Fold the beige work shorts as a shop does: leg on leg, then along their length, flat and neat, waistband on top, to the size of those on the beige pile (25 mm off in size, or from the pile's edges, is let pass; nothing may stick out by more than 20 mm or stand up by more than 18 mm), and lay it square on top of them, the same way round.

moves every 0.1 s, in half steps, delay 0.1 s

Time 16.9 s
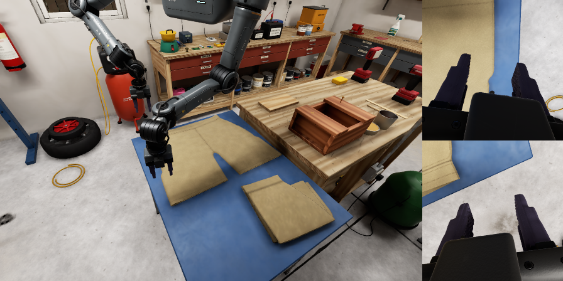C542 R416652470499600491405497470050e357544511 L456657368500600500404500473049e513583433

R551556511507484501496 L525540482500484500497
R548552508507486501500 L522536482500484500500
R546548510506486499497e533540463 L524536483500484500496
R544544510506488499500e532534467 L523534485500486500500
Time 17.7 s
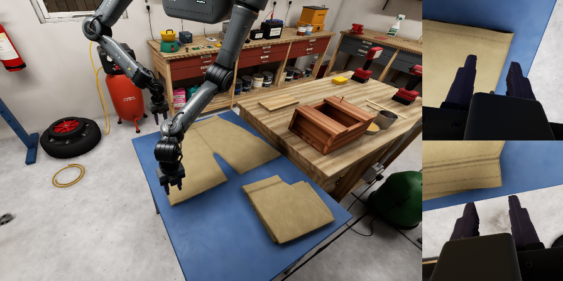C542 R435672474500600499412499452039e372561498 L466672361500600500412500453039e508581430

hold
hold
R500498500
R501500498501500498505 L500502500500500500505
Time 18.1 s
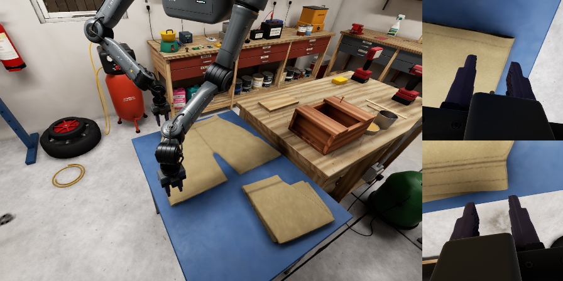C542 R435672474500600499412500452039e372561497 L466672361500600500412500452039e508581430

R502506488 L496508499
R501514477 L490514497
R500520472 L489518494
R500522474502500501500 L491522495
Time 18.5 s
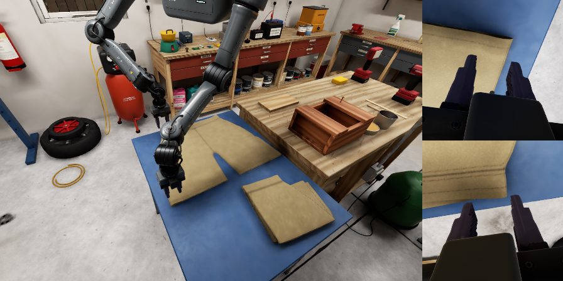C542 R435675470500600500412500452044e374563495 L464675360500600500412500452044e506580427

R503524484 L493526496
R500526490500500500500 L496526499
R500526497 L497526500
R500524500 L499524502
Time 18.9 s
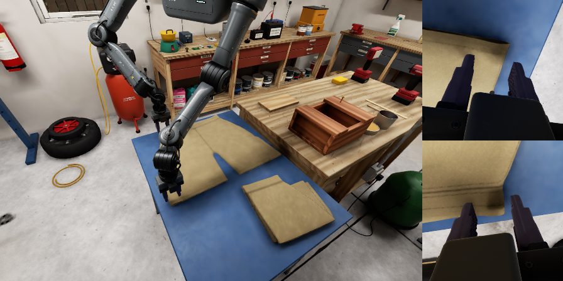C542 R435681467500600501412500452044e378565493 L463681360500600500412500452044e504577423

R500520500 L500520500
R500516500 L500516500
L500508500502498501500
R500502500
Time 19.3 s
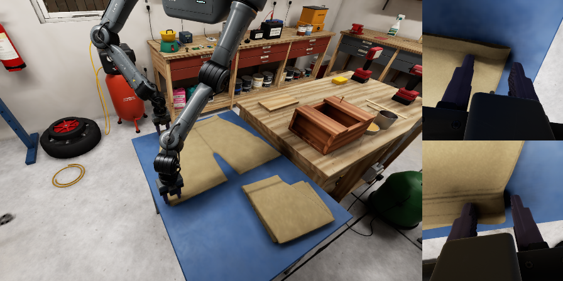C542 R436684467500600500412500452044e379566493 L463684360500600500412500452044e502576420

L500500500
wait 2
R500502500 L500502500
R500504500 L500506500
R500506500 L500508500
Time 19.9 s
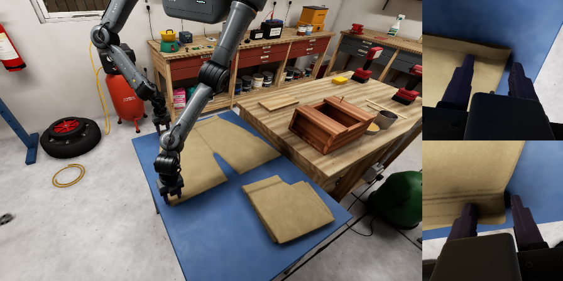C542 R436685467500600500412500452044e380567493 L463685360500600501413500451044e502576419

L500506500
R502504501 L500506500
R502504501 L500508500
R500506500 L500508500
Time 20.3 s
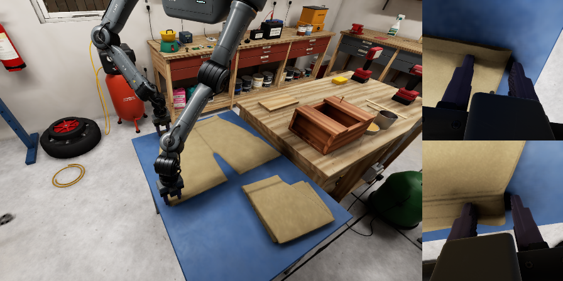C542 R436686468500600501412500452044e380567493 L463686360500600501413500451044e502575417

L500506500
R500504500 L500508500
R500504500 L500510500
hold
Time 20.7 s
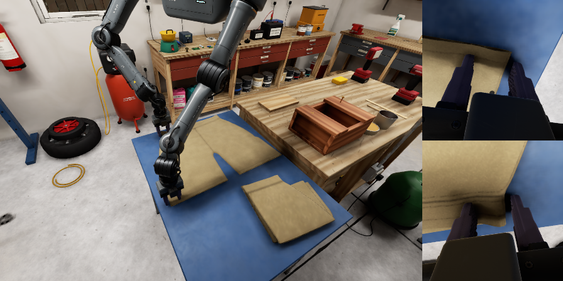C542 R436686467500600501412500452044e381567493 L463687360500600501413501451045e501573415

hold
R500502500500500500495 L502508501497502503494
L502506501
L502504501
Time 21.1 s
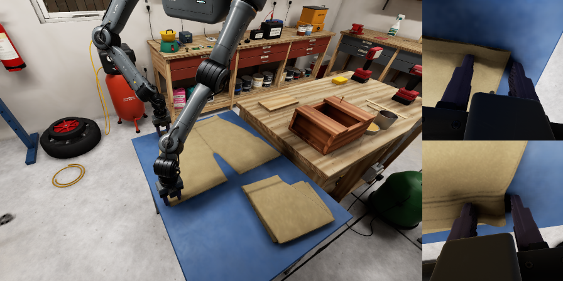C542 R436687467501600501412501452044e381567493 L463687360500600501413501452045e501574416

L502504501499500502500
hold
hold
R500504500499500502496 L499502502499500502494
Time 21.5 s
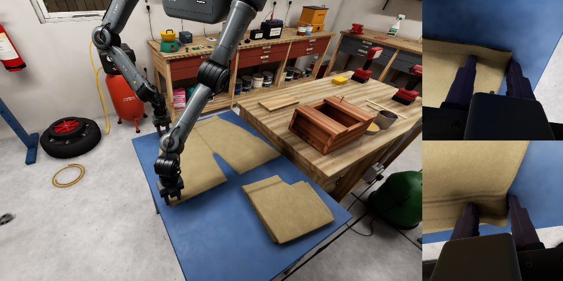C542 R436687467501600501412501452039e381567493 L463687360500600501413501451040e501574417

L500504503
R499502502500500500494 L502504501499500502496
R500502503 L503504503
R502502504499500502495 L503504503500500500494
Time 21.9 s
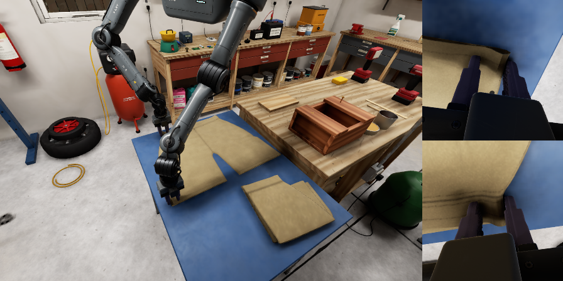C542 R436687468501600501412501452030e381567493 L463687360500600500413500451031e502575418

R505504504 L505506504
R503504505502500501496 L505506504499500502496
R505504504 L508504506
R503504505500500500495 L508506506500500500494
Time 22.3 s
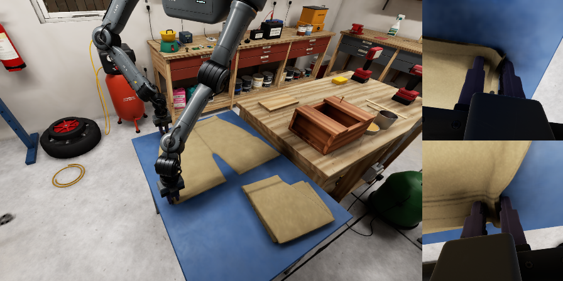C542 R437687468500600501412501452021e381568493 L464687360500600500413500451021e503576419

R506504505 L508506506
R503504505500500500496 L506506505500502500496
R505504507 L508506506
R503504505502500501494 L508506506500500500494
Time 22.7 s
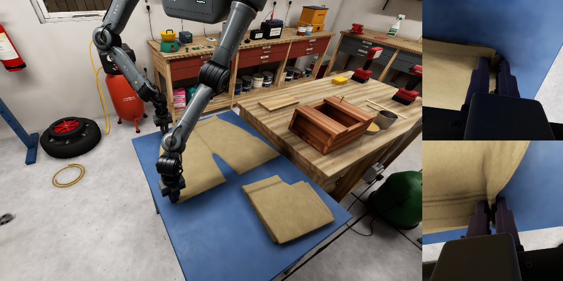C542 R438687468501600500412501452012e381568493 L465687360500600500412500452012e503576420

R506504508502500501494 L509506508500498500494
R505504507 L509506508
R506504508 L509506508
R506504508 L509506508
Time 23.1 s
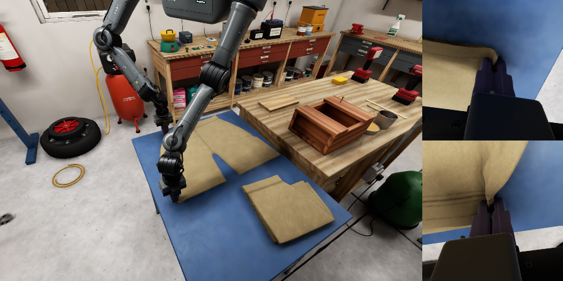C542 R438686469500600500412500452006e382568493 L465687361500600500413499451005e504577422

R506504508 L509506508
L509506508
hold
hold
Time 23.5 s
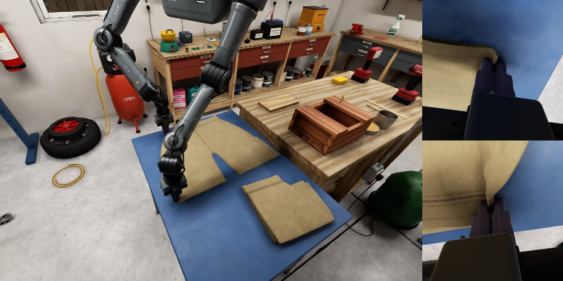C542 R439686469500600500412500452006e382569493 L466687361500600500413499451005e504578422

hold
Le510506500
L505504504e525510497
Le535510492
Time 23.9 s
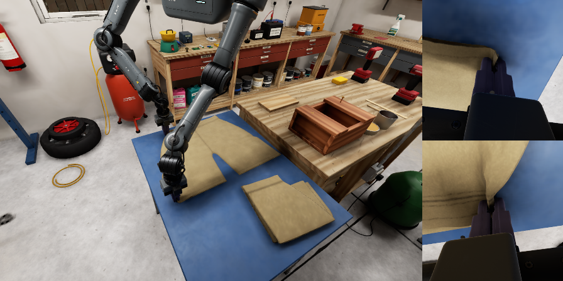C542 R439686469500600500412500452006e382569493 L466687361500600500413500451005e507579422

Le534508487
Le532506483
Le531502478
Le526498475
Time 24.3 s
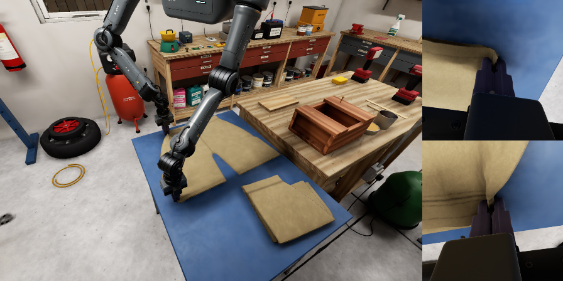C542 R439686469500600500412500452006e382569493 L466687361500600499413500451005e514580419

Le524496471
Le519492467
Le514488465
R502502504 L505500504e514490470
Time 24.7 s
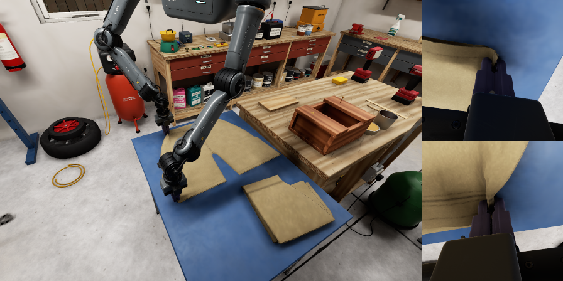C542 R439686469500600500412500452006e382569493 L466687361500600499413500451005e518578412

R503494505499500502500 L506486505499500502500e528504494
R502486504497500503500 L505472504496502505495
R502480504498500506490 L503464505495502506500
R502476501498500506500 L503458503495500506500
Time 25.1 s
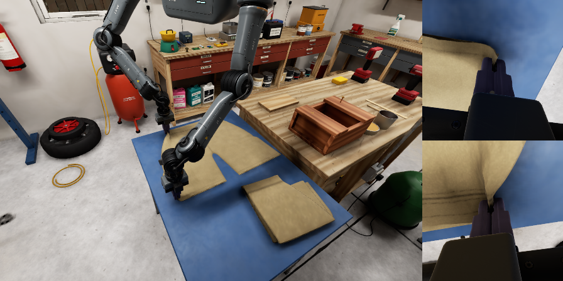C542 R440684470498600499412498452005e381568494 L467681362497600497412496452003e526580414

R503474503498498506500 L506454502495500506500
R503474503496500507500 L509454505493500505500
R505472504496500507500 L511452506492500506500
R508470506498500506500 L514450509492500506500
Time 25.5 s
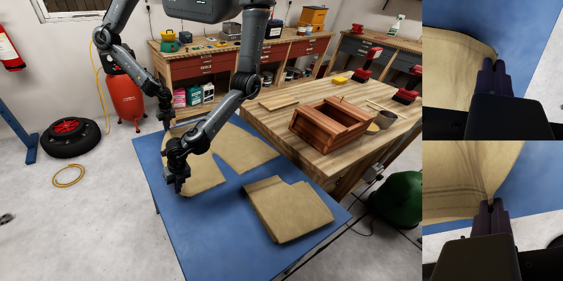C542 R440678470493600497413492452005e380568495 L469671363493599492413490452003e536583421

R509470508496500507500 L515448510492500506500
R511470506496500507500 L518446512494500508500e543506533
R514468509496500507500 L524444512494500508500
R515468510496500507500e506506505 L528444513492502506500
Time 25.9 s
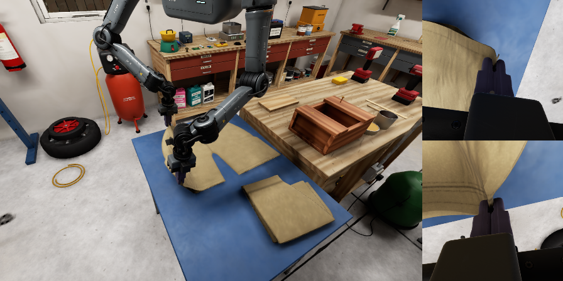C542 R443671472488599494413487452005e380568497 L473659366487598486413482453003e545585429

R517468511495500509500 L530446520492502506500
R520470511495500509500 L535446521492500506500
R523470513496500507500 L539446522491500508500
R523468513496500507500 L542448524491500508500
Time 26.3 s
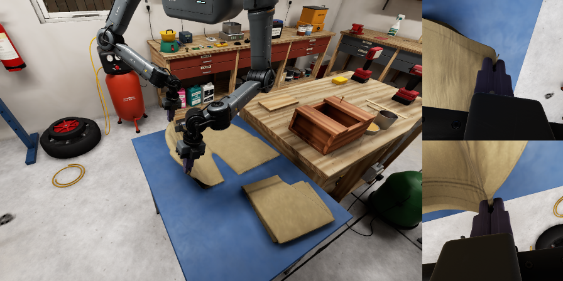C542 R447664474483598491414480453005e383571500 L481646370482596480414475455003e554585440

R526470516495500509500 L548450526492502506500
R529472518495500509500 L551450529495502506500
R532472518495500509500 L554452532495500506500e527488561
R532474518496500507500 L557458534493500505500e549480548
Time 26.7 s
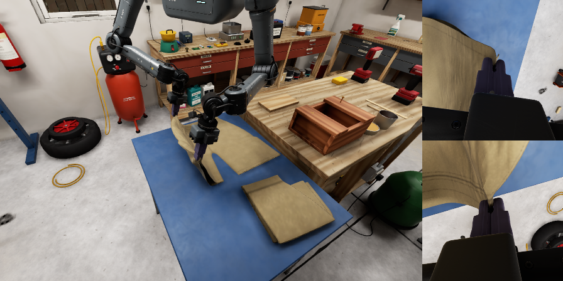C542 R453657478477596488415474454005e390576508 L492635377477594475416468457003e560583454

R536476519496500507500 L563460534493502505500e553474549
R538478520496500507500 L566464536495502506500e550470556
R538480523496500507500 L566468539496500505500e553462559
R539484522496500507500 L571472540496500505500e555456563
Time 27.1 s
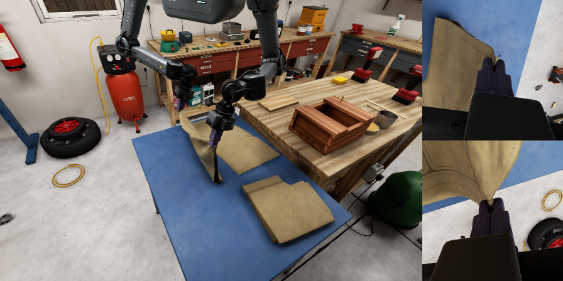C542 R461652482472595485417468454004e398580513 L506627385473592472416463459003e572576466

R541486523496500507500 L574478540496500505500e543452571
R542488524498500506500 L575484541e529450581
R544492525496500505500 L577488542499500502500e525444580
R542496524496500505500 L577494542499502502500e525440577
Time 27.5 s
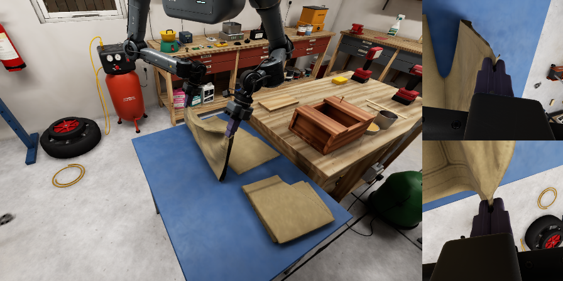C542 R471650488468593483418464455004e406583514 L523623394471591470417460460003e580565482

R543500523498500506500 L578504543e517440574
R544504525499500504500 L577512542e497450573
R542508524497500503500 L577518542e461472569
R541512523497500503500 L575524541500498500500e434494562
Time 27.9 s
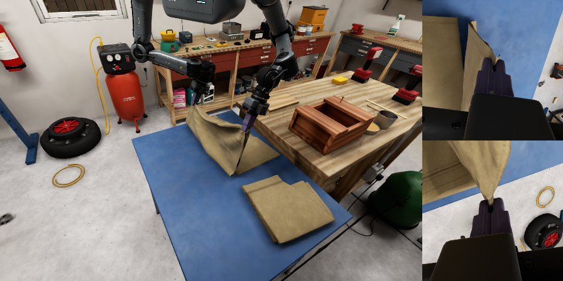C542 R480650493465592481420460456004e416586512 L540625403470591470417460461003e578554497

R539514525 L572530541501498498500e434502546
R539516525500500503500 L569532541503500497500e463494526
R538518520 L568534537505500497500e490488518
R539518519499500502500 L569536536505498497500e487498510
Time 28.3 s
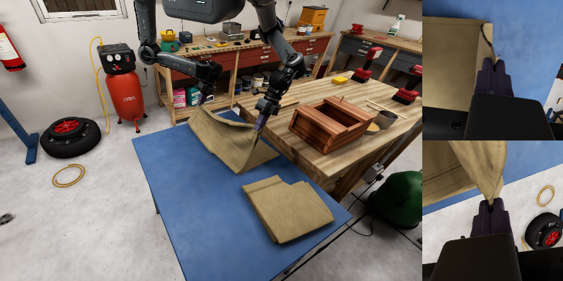C542 R489654498463591480421458456004e425587511 L556632412472592472417462460003e570553504

R536520519499500502500 L563538534505498497500e479508506
R532520518 L557542534505500497500
R530522517 L554542532505500494500
R530522517500500500500 L553544530505498494500
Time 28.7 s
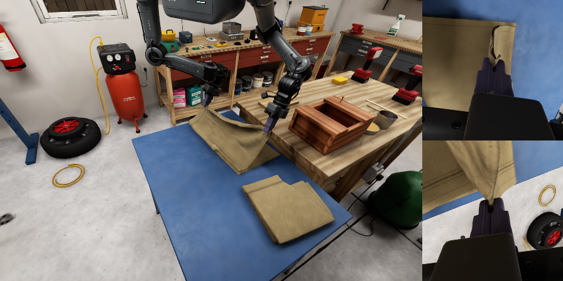C542 R496659502462590480421457456004e434587508 L569641420474593475416466458003e568554505

R526522516 L548546526507498495500
R521520512 L539540522507500495500
R512512507 L522520511
L506506502
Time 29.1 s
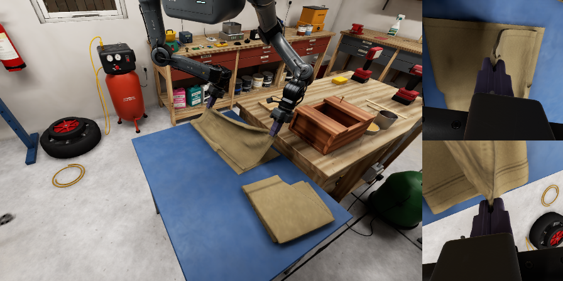C542 R501663504462590480421457456004e440586506 L577649424477595479415470456003e570554504

hold
hold
R500500500499500502500
R500500500
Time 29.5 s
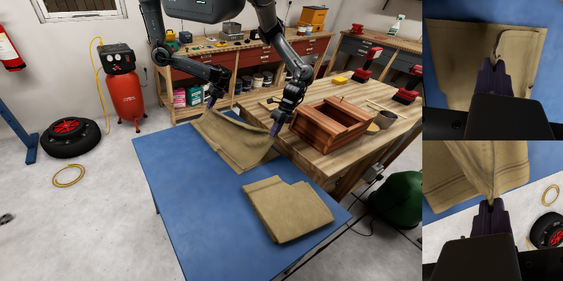C542 R501663504462590479421457456004e440586506 L577649424477595479415470456003e570554504

hold
hold
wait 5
Re491500495
hold
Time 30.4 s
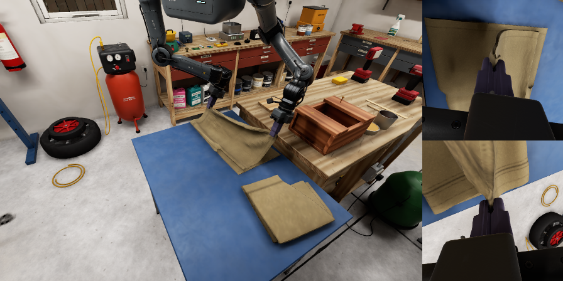C542 R501663504462590479421457457004e439586506 L577649424477595479415470456003e570554504

Re486500489
hold
Re490500487
hold
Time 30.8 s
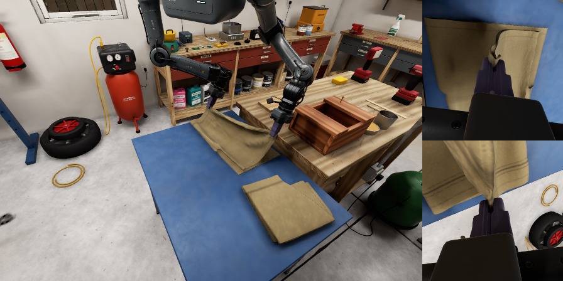C542 R501663504462590479421457456004e437587504 L577649424477595479415470456003e570554504

Re496498489
hold
R502502501e503498490 L502502501
R508510506 L514520509503500497500
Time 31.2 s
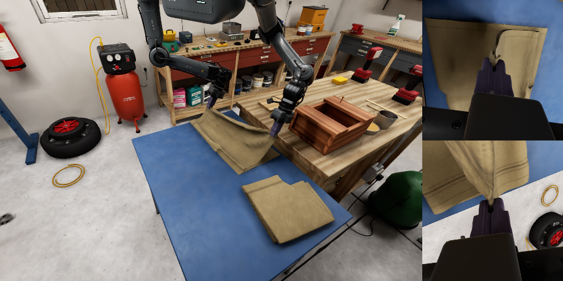C542 R501663504462590479421457456004e437586502 L577649424477595479415470456003e570554504

R515520510 L529538516507498495500
R518524510 L532546518508498494500
R516524508 L530548517508500494500
R512524507501500498500 L525548513508500494500
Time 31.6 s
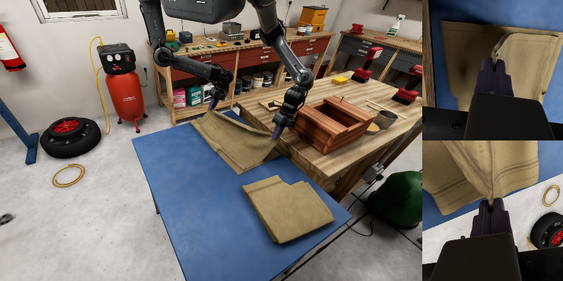C542 R504668506462590479421456456004e442586503 L583659428481597484414476454003e571556501

R512524507 L521546512508500494500
R511526506 L518546510505500494500
R508524506 L515546507505500494500
R506522505 L512544507508498494500
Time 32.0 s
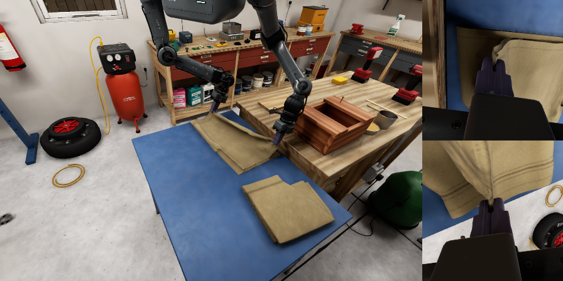C542 R506673508462590480421457456004e446585505 L587669430485598488414481453003e572560496

R504522501 L508542506507498495500
R503522503 L506540502505500494500
R503522503501500498500 L506538502505500494500
R502520501 L502536501505500497500
